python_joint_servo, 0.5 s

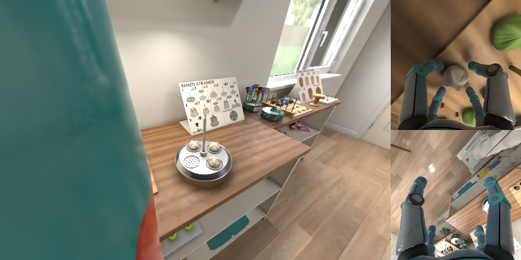R joints 92 33 -49 93 98 -115 -8, 412 -74 505, 0 0 -100, 0 100 0, 126, tips 0 -73 123, 72 0 123, 0 72 123, -72 0 123. L joints -53 17 65 60 -120 70 -12, -318 617 31, 0 0 -100, 1 100 0, 63, tips 0 38 123, 38 0 123, 0 -38 123, -38 0 123. Torso joints 611. Base. Head 60 32. Camera 120 78 427, 42 74 -53, 87 -50 0
right.servo_j([1.603, 0.569, -0.848, 1.621, 1.715, -2.002, -0.142])
right.gripper.move(0.126)
right.move_thumb(0.000, -0.073, 0.123)
right.move_index(0.072, 0.000, 0.123)
right.move_middle(0.000, 0.072, 0.123)
right.move_ring(-0.072, 0.000, 0.123)
left.servo_j([-0.929, 0.291, 1.133, 1.044, -2.090, 1.220, -0.212])
left.gripper.move(0.063)
left.move_thumb(0.000, 0.038, 0.123)
left.move_index(0.038, 0.000, 0.123)
left.move_middle(0.000, -0.038, 0.123)
left.move_ring(-0.038, 0.000, 0.123)
torso.move(0.611)
base.move(0.000, 0.000, 0.000)
head.move(1.048, 0.557)

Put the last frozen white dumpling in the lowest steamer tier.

left.servo_j([-0.922, 0.294, 1.129, 1.028, -2.093, 1.208, -0.218])
left.gripper.move(0.054)
left.move_thumb(0.000, 0.033, 0.123)
left.move_index(0.033, 0.000, 0.123)
left.move_middle(0.000, -0.033, 0.123)
left.move_ring(-0.033, 0.000, 0.123)
head.move(1.046, 0.558)
